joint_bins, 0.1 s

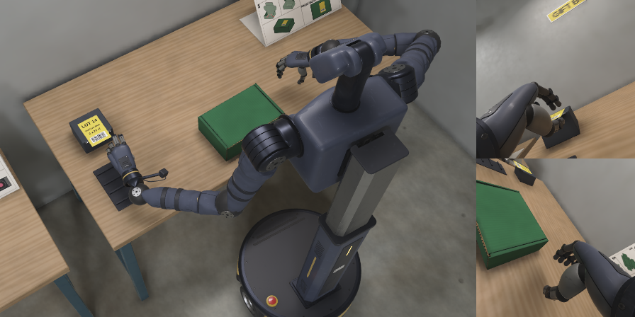R joints 52 60 -78 120 43 -42 30, 465 -158 913, 7 6 -100, 76 64 9, 60, tips 15 9 124, 21 84 125, 4 84 125, -13 84 122, -27 87 109. L joints 4 11 47 71 109 -52 -99, 528 505 875, 86 -10 -50, -51 -7 -86, 23, tips 15 -28 124, 24 -66 125, 6 -66 125, -10 -40 66, -22 -39 60. Torso joints 765. Base. Camera -546 718 2502, 43 -29 -86, -50 -86 4

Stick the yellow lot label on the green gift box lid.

128 128 128 128 128 128 128 159 128 128 128 128 128 128 128 128 128 128 128 128 128 128 128 134 128 135 118 132 125 110 63 128 128 128 128 128 128 128 128 128 128 128 128 128 128 128 128 128 128 128
